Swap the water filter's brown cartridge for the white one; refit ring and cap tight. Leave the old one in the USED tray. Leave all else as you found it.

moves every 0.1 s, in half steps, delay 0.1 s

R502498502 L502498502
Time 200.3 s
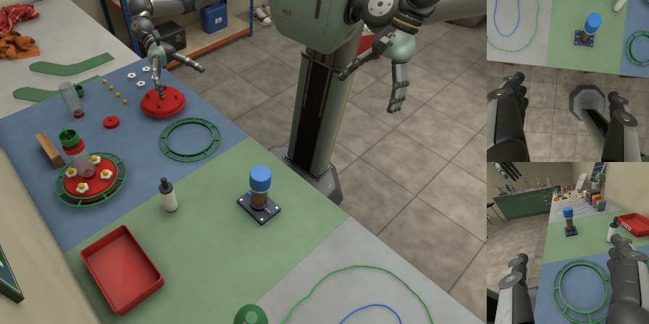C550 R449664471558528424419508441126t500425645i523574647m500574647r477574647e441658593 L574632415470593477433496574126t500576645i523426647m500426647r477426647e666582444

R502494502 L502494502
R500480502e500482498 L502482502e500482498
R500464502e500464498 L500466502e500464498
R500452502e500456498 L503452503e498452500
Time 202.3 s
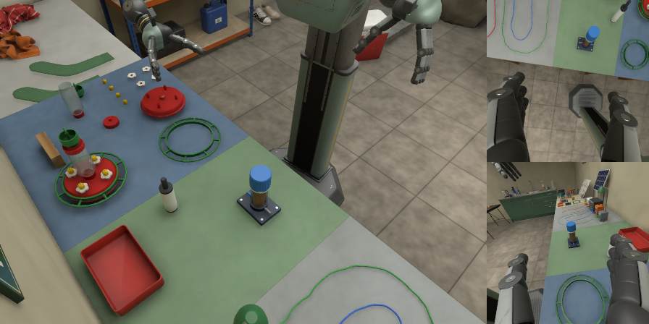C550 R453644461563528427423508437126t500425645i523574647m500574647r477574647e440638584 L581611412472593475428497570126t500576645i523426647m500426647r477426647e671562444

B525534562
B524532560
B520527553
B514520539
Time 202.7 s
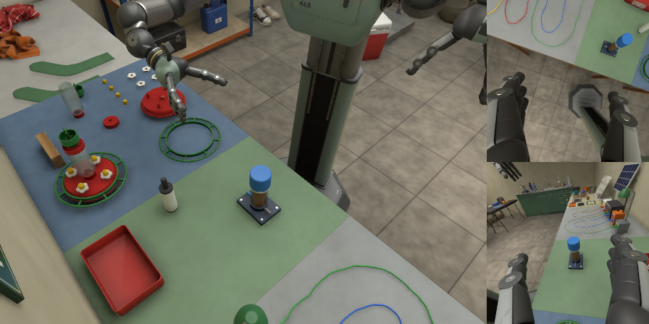C550 R475644421575529440436508424126t500425645i523574647m500574647r477574647e437638542 L609613396476593471417496555126t500576645i523426647m500426647r477426647e690562447

B508512524
hold
hold
hold
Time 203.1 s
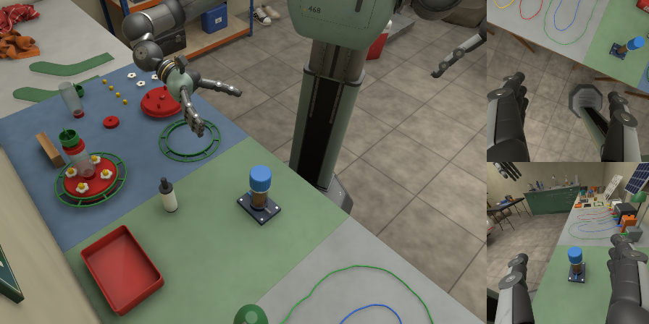C550 R483644412578528445441508420126t500425645i523574647m500574647r477574647e438638526 L618612395478593469414496550126t500576645i523426647m500426647r477426647e698562450

hold
hold
hold
hold
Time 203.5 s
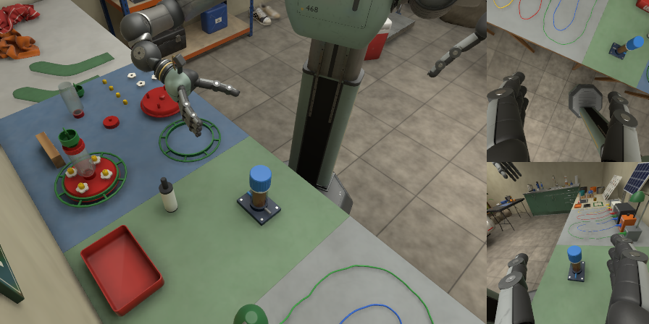C550 R482644412578528444440508420126t500425645i523574647m500574647r477574647e438638526 L617612395478593470414496550126t500576645i523426647m500426647r477426647e697562450

hold
hold
hold
hold
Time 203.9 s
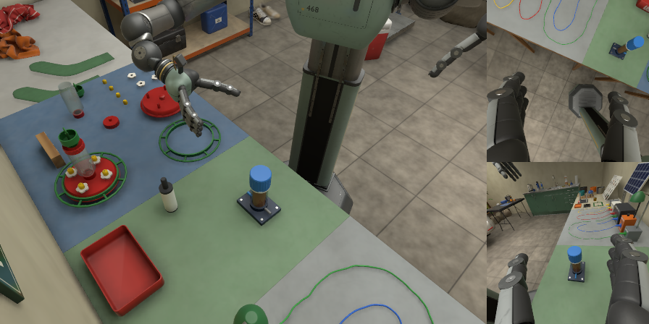C550 R482644412578528444440508420126t500425645i523574647m500574647r477574647e438638526 L617612395478593469414496550126t500576645i523426647m500426647r477426647e698562450

L498502498501500504500
L490506492504500509500
L481510486507502515500
L471516478510502518500
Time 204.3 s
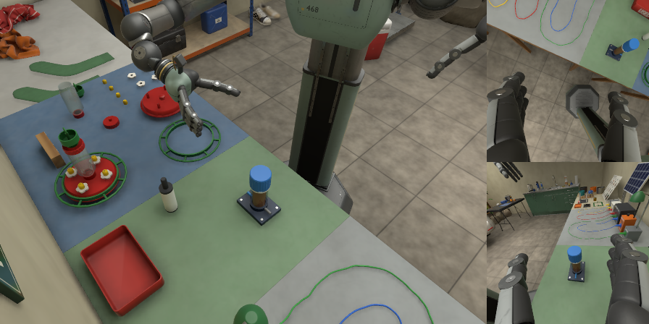C550 R482644412578528444440508420126t500425645i523574647m500574647r477574647e438638526 L615613394474592472414491550126t500576645i523426647m500426647r477426647e698564448

L463520471513502524500
L456528467517500529500
L447534462519500531500
L440542460521500532500
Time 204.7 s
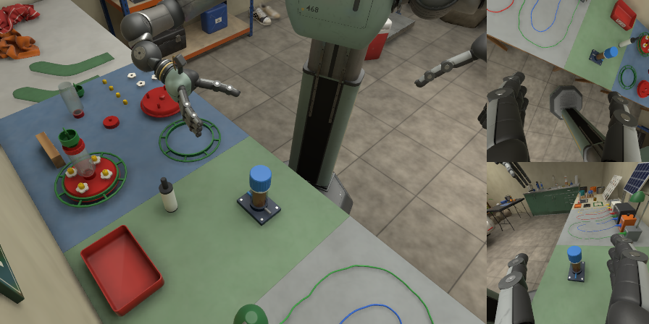C550 R482644412578528444440508420126t500425645i523574647m500574647r477574647e438638526 L606618387456588482419469549126t500576645i523426647m500426647r477426647e698575439

L434552459524498534500e485580440
L427560459526496533500
L422568462525496529500
L417578469526496525500e459590435
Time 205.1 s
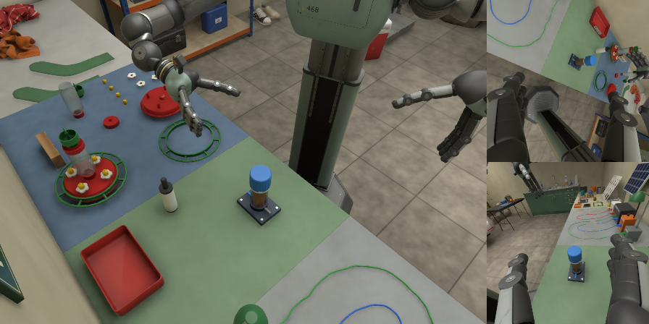C550 R482644412578528444440508420126t500425645i523574647m500574647r477574647e438638526 L590630378436577498429441539126t500576645i523426647m500426647r477426647e695591425

L417580477525496521500
L417580487524496517500
L420582497524496515500e450572460
L423578503521498512500e452562467
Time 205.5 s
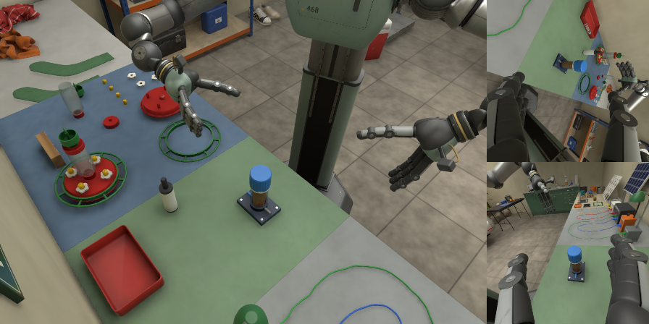C550 R482644412578528444440508420126t500425645i523574647m500574647r477574647e438638526 L571648373425565510438425524126t500576645i523426647m500426647r477426647e685611413

L434568508516498507500e453556473
L443558512513498505500e459546480
L455546512511498504500e466534485
L471530508507498503500e475524489
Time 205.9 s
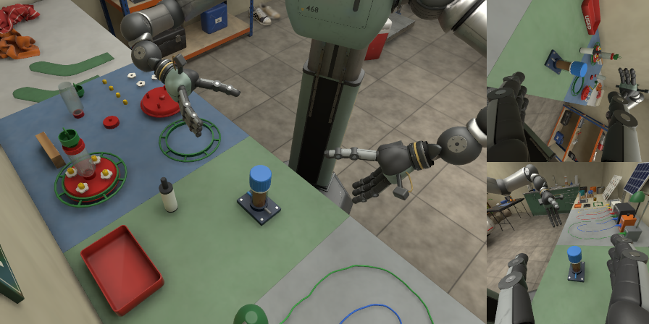C550 R482644412578528444440508420126t500425645i523574647m500574647r477574647e438638526 L557662375421559518443419513126t500576645i523426647m500426647r477426647e675623407

L485516507e486512493
L495504505500500500500e493504495
hold
hold
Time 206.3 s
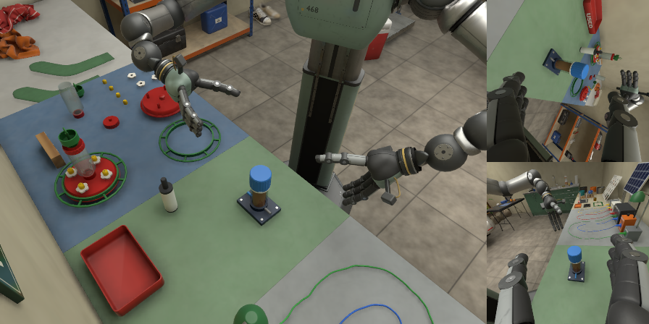C550 R482644412578528444440508420126t500425645i523574647m500574647r477574647e438638526 L553666376421558519443419511126t500576645i523426647m500426647r477426647e672626406

L502498502
hold
hold
L503498503
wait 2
R502500502500500502500 L502498502504498499500
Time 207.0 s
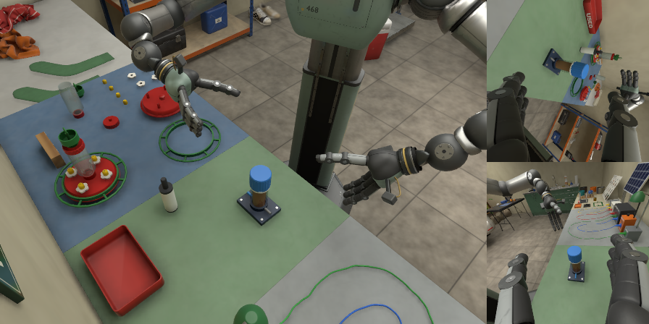C550 R482644412578528444440508420126t500425645i523574647m500574647r477574647e438638526 L554665376421558519443419511126t500576645i523426647m500426647r477426647e673625406

R508502498500500508500t500503500i500496500m500496500r500496500 L502498502521484495500
R513506493500502518500t500507500i500493500m500493500r500493500 L501498504543468491500
R520512487502502526500t500510500i500490500m500490500r500490500 L501500504563454486500
R525514484503502532500t500511500i500490500m500490500r500490500 L501500504576444481500
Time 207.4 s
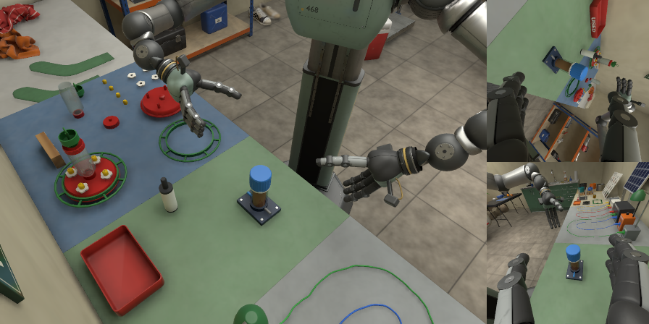C550 R483645411576533444440504420124t500428645i523570647m500570647r477570647e438638525 L554665376421558519440421491126t500576645i523426647m500426647r477426647e673626406

R525514482503500534500t500509500i500490500m500490500r500490500 L500500502582440480500
R525516482506498536500t500507499i500490499m500490499r500490499 L500500502582440482500
R527516482508498535500t500506499i500490499m500490499r500490499e492474444 L501500504584438482500
R527516482508498535500t500506500i500496500m500496500r500496500e490464443 L501500504584440480500
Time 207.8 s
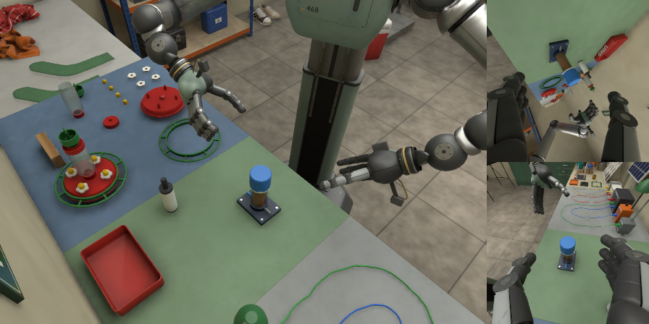C550 R488649407565553446441491420100t500439646i523557647m500557647r477557647e436635516 L554666376421558519450455426126t500576645i523426647m500426647r477426647e672629407

R525516482507496533500t500507500i500497500m500497500r500497500e492458436 L499500504584440480500
R525516482509496533500t500507501i500493500m500493500r500493500e497458431 L499500504584438480500
R524516480511494532500t500498500i500498500m500498500r500498500e504458423 L501500504582440480500
R528516479513492532500t500499499e510454414 L501500504584440482500
